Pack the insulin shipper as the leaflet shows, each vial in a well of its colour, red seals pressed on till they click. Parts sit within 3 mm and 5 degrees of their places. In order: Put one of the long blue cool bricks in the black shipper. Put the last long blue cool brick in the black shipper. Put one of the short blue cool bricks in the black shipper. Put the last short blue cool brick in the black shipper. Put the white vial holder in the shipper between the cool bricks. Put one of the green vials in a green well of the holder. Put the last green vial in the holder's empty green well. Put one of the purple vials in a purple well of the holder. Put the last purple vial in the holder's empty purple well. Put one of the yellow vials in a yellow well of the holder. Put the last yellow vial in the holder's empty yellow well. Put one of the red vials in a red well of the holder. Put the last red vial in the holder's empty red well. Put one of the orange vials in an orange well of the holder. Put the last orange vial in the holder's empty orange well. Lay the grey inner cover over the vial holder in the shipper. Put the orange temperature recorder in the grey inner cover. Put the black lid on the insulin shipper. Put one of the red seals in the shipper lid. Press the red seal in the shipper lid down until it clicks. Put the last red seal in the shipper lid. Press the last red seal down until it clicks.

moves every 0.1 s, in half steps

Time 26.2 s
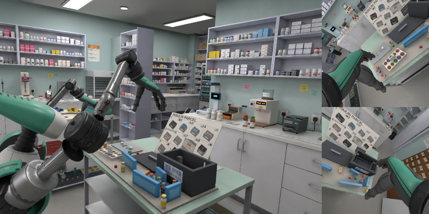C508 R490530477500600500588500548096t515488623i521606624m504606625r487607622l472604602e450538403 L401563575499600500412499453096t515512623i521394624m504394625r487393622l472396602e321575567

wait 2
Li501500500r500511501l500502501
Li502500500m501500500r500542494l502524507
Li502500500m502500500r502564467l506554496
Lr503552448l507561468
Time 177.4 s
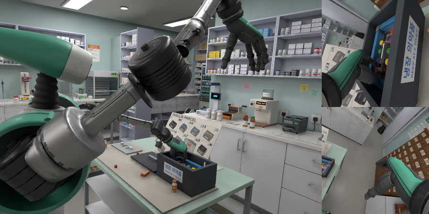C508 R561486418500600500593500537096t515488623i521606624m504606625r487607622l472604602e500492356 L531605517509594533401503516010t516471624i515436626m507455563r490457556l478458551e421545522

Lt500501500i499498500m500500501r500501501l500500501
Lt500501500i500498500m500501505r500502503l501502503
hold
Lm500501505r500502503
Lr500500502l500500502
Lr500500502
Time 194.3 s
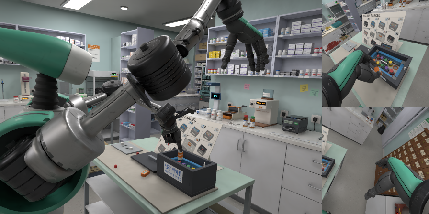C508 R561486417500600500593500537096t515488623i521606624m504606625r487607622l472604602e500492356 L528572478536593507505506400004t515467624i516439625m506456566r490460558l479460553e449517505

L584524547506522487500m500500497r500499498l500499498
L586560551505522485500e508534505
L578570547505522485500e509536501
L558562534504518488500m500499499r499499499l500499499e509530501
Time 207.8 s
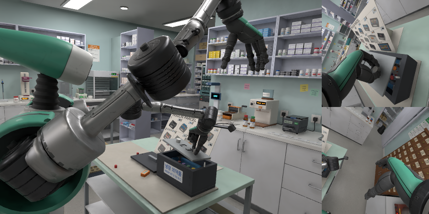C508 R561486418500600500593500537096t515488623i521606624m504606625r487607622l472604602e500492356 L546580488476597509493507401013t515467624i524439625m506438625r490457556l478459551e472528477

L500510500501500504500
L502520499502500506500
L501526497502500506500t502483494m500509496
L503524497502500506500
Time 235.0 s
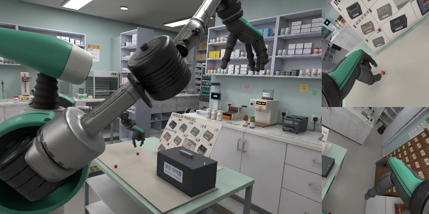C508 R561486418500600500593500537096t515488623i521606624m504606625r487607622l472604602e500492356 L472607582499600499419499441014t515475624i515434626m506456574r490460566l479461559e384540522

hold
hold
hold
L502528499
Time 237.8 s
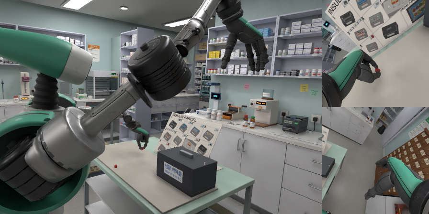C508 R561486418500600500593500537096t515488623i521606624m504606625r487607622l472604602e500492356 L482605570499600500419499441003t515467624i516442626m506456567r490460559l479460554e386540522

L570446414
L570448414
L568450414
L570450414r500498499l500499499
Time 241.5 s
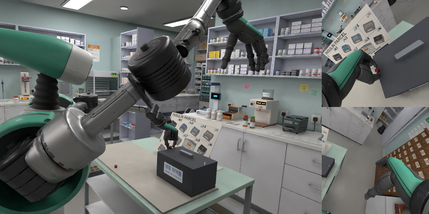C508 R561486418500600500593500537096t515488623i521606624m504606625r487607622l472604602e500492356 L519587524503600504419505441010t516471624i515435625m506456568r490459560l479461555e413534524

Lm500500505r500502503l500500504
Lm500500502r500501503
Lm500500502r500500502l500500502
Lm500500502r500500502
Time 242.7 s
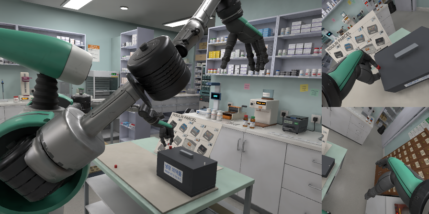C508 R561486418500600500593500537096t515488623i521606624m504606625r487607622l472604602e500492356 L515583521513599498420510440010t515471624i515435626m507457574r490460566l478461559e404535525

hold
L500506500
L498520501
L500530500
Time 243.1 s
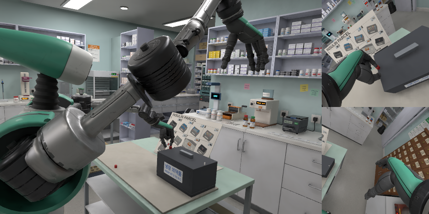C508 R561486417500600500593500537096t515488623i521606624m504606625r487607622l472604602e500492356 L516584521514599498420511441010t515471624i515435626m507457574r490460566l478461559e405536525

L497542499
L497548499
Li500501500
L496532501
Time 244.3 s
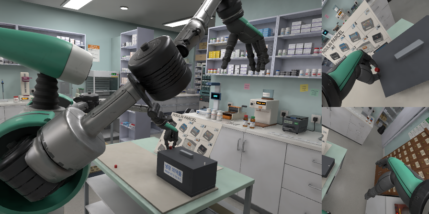C508 R561486418500600500593500537096t515488623i521606624m504606625r487607622l472604602e500492356 L519587524499600500420499441010t515471624i515435625m507457574r490460566l478461559e415534524

hold
L500498500
Lt500496500i500505500
hold
Lt500496500i500505500
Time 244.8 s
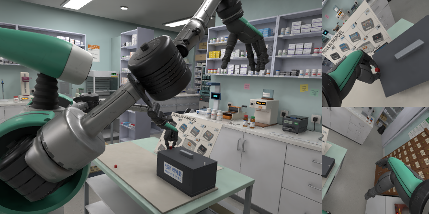C508 R561486418500600500593500537096t515488623i521606624m504606625r487607622l472604602e500492356 L519587524499600500419499441005t515468624i515439626m507457574r490460566l478461559e415533524

Lt500496500i501505500
Lt500496500i500501500
Lt501497499i501504498
Lt501496498i501506497m500500497r500500497l500500498
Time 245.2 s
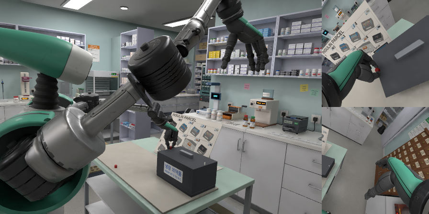C508 R561486418500600500593500537096t515488623i521606624m504606625r487607622l472604602e500492356 L519587524499600500419499441003t515467625i516440626m507457574r490460566l478461559e415533524

Li501507498l501500497
Lt500494499i501507499m500500497r500500497
Lm500500497r500500497l501499498
L499498498m500500497r500500497l500499498
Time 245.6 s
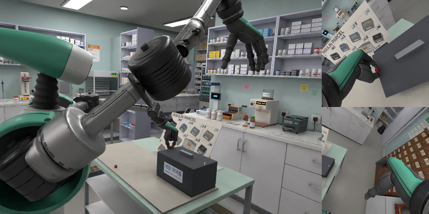C508 R561486418500600500593500537096t515488623i521606624m504606625r487607622l472604602e500492356 L519587524499600500419500441003t515467624i516441626m507457571r490460562l479461556e415533524

L499496498m500500497
L500494500
Lm500499498r500499499l500500499
hold
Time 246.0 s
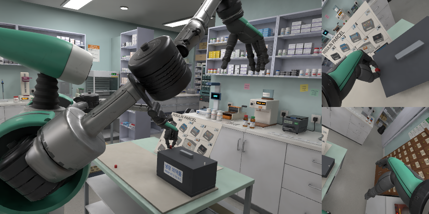C508 R561486418500600500593500537096t515488623i521606624m504606625r487607622l472604602e500492356 L519586524499600500419499441003t515467625i516441626m507456568r490460560l479460554e415533524

hold
L499488498499500498500t501493498i501508498m500500499r500499499l500499499
L500478500501500497500i501508497m500500498r500499498
L499472503501500497500l500499499
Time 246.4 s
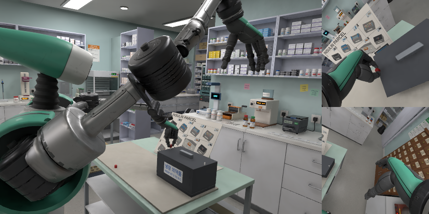C508 R561486418500600500593500537096t515488623i521606624m504606625r487607622l472604602e500492356 L519584524500600500419500441003t515467625i516441626m507456566r490458559l478459553e414533524

L499474503
L499484503t502493498i501507498
Lr499499499
L500498500
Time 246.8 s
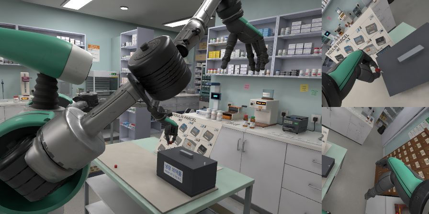C508 R561486418500600500593500537096t515488623i521606624m504606625r487607622l472604602e500492356 L519580524501600500419501441003t515467624i516441626m507456565r490458558l478459553e414532524

hold
L499500498
L499512498
L501522497
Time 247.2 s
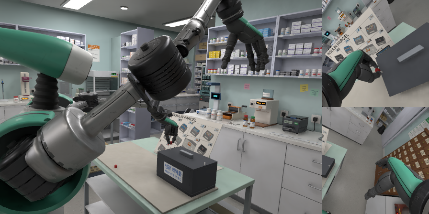C508 R561486418500600500593500537096t515488623i521606624m504606625r487607622l472604602e500492356 L519581524501600500419501441003t516467624i516441626m507456565r490457557l478459553e414533524

L501520497
L499512498
L500508500
L500506500
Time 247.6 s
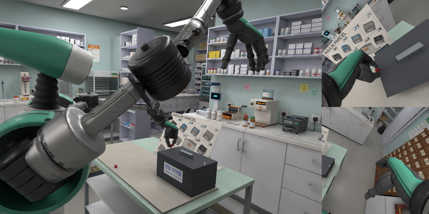C508 R561486418500600500593500537096t515488623i521606624m504606625r487607622l472604602e500492356 L519585524501600500419501441003t516467624i516441626m507456565r490457557l478459553e414533524

L500510500
L500512500
hold
hold
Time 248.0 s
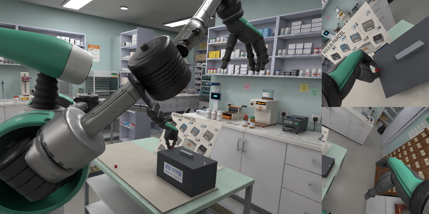C508 R561486418500600500593500537096t515488623i521606624m504606625r487607622l472604602e500492356 L519587524501600500419501441003t516467624i516441626m507456565r490457557l478459553e414534524

L499500498
hold
Lt500494498i501505498
Lt500498500i500502500
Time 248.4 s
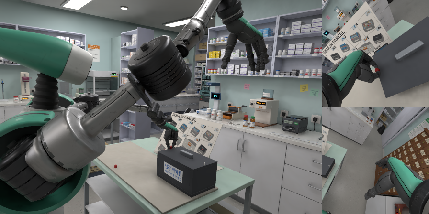C508 R561486418500600500593500537096t515488623i521606624m504606625r487607622l472604602e500492356 L519587524501600501419501441003t515467624i516441626m507456565r490457557l478459553e414534524

Lt500501500i500499500
Lt501502500i500499500
Lt501502500i500498500
Lt501503500i500498500
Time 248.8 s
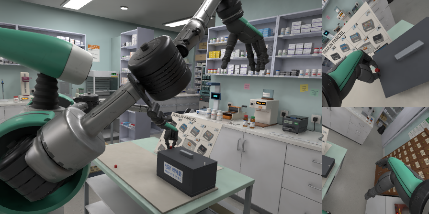C508 R561486418500600500593500537096t515488623i521606624m504606625r487607622l472604602e500492356 L519587524501600500419501441006t516469625i516440626m507456565r490457557l478459553e414534524

Lt500504500i499496500m500500501r500500501
Lt499502500m500499503r500501504l500500502
Lm500499504l501502505
Lm499501507r500499504
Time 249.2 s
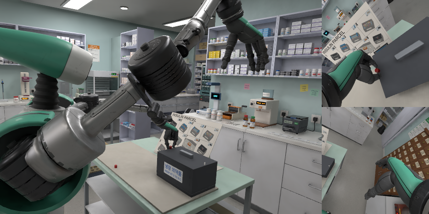C508 R561486418500600500593500537096t515488623i521606624m504606625r487607622l472604602e500492356 L519587524501600500419501441011t515472625i515436626m507455567r490458561l478459555e414534524

Lm499502505r500500502l500501502
Lm500501504r500500502l500500502
Lm500500502
Lr500500502
Lm500500501l501500501
L498498501r500501501
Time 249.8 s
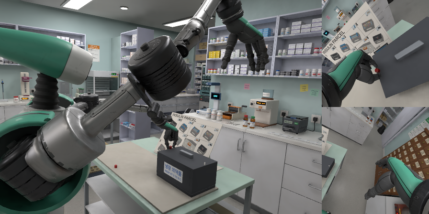C508 R561486418500600500593500537096t515488623i521606624m504606625r487607622l472604602e500492356 L519587524501600500419501441010t515472625i515435626m506457574r490458564l478460559e414534524

L496488501499500496500r500501501
L491478499496500491500l500501501
L479480491496500484500r500501501
L472488483497500482500
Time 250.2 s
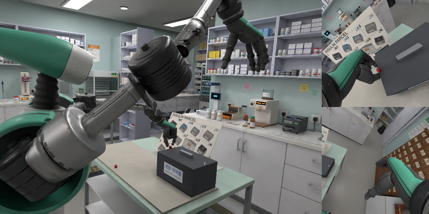C508 R561486418500600500593500537096t515488623i521606624m504606625r487607622l472604602e500492356 L518583523507600499420505441010t515472625i515435626m506457574r490459565l479461560e409535524

L480494486498500488500
L492498495
hold
hold
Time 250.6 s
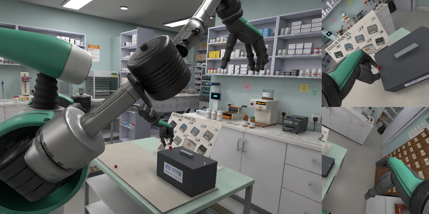C508 R561486418500600500593500537096t515488623i521606624m504606625r487607622l472604602e500492356 L515583521513599498420509440010t515472625i515435626m506457574r490460566l478461560e405535525

hold
hold
L500514500
L500532500
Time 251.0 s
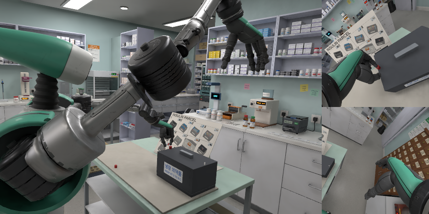C508 R561486418500600500593500537096t515488623i521606624m504606625r487607622l472604602e500492356 L515584521513599498420509441010t515472625i515435626m506457574r490460566l478461560e405536525

L500542500
L497556499
L496558500
L496552500
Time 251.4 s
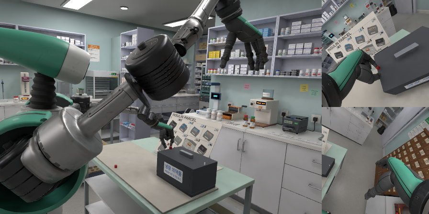C508 R559485416501600500593499537096t515488623i521606624m504606625r487607622l472604602e500492356 L516585521517598500421514441011t515472625i515434625m506456574r490460566l478461560e404537525

L498522501i500501500
L501494504e506490500
L515490511497500514500i501503500e525482499
L525494516500500517500
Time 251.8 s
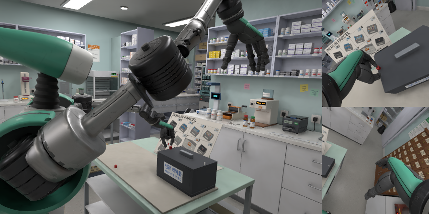C508 R561486418500600500593500537096t515488623i521606624m504606625r487607622l472604602e500492355 L517584522511599499420508441010t515472625i515435625m506457574r490460566l478461560e406535525

L518510508502500521500
L511520500503500518500
L504516500502500510500i499500500
L501506502
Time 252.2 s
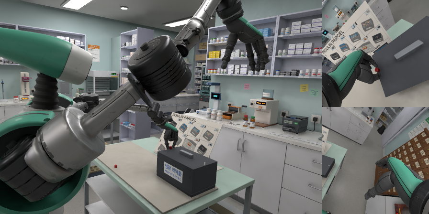C508 R561486417500600500593500537096t515488623i521606624m504606625r487607622l472604602e500492356 L519587523499600500419499441010t515472625i516436626m506457574r490460566l478461560e415534524

hold
hold
Lt500497500i500504500
Lt500494500i501506500
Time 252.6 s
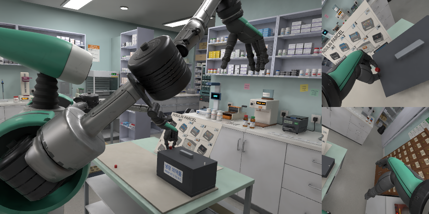C508 R561486418500600500593500537096t515488623i521606624m504606625r487607622l472604602e500492356 L519587524499600500419499441009t515471625i515436626m506457574r490460566l478461560e415534524

Li501507500
Lt500494500i501507500
Lt500499499i500503499
Lt500495498i501507497m500500499r500500499l501499499
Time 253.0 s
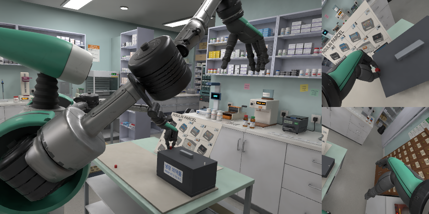C508 R561486418500600500593500537096t515488623i521606624m504606625r487607622l472604602e500492356 L519587524499600500419499441003t515467625i516440627m506457574r490460566l478461560e415534524

Lt500493498i501508497m500500497r500500497l501500497
hold
Li501507498m500500497r500500497l500500497
L499496498t501494498m500500497r500500497l500500497
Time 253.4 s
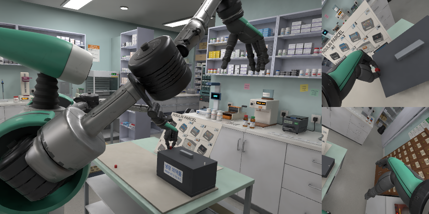C508 R561486418500600500593500537096t515488623i521606624m504606625r487607622l472604602e500492356 L519587524499600500419499441002t515466625i516441626m507456571r490460563l479461557e415534524

L500492500m500500497
hold
Lm500500497r500499498l500499499
hold
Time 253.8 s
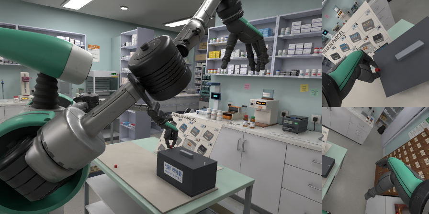C508 R561486418500600500593500537096t515488623i521606624m504606625r487607622l472604602e500492356 L519586524499600500419499441003t515466624i516441626m507456567r490459560l478461554e415534524

hold
L499490498503500501500t501493498i501508497r500499499l500499499
L501480497505500502500m500500499r500499499
L500472500l500499499
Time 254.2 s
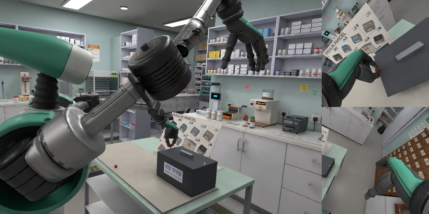C508 R561486418500600500593500537096t515488623i521606624m504606625r487607622l472604602e500492356 L519583524498600502419500441003t515467624i516441625m507456566r490458559l478459553e415533524

L499472503i501508498m500499498r500499499l501499499
L499482503
hold
hold
hold
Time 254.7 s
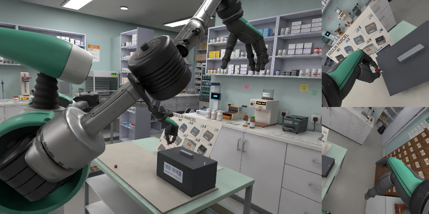C508 R561486418500600500593500537096t515488623i521606624m504606625r487607622l472604602e500492356 L519580524498600502419500441003t515467624i516441626m507455564r490458558l479459553e415532524

L501512497
L501522497499500498500
L499520498
L499512498
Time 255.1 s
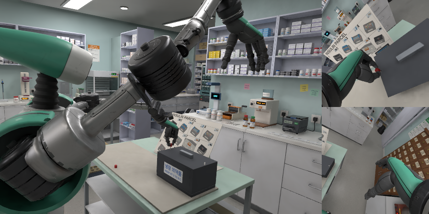C508 R561486418500600500593500537096t515488623i521606624m504606625r487607622l472604602e500492356 L519584524499600502419500441003t515467624i516441626m507455564r490458558l479459553e415533524

L499506498
L500506500
L500510500
L500512500
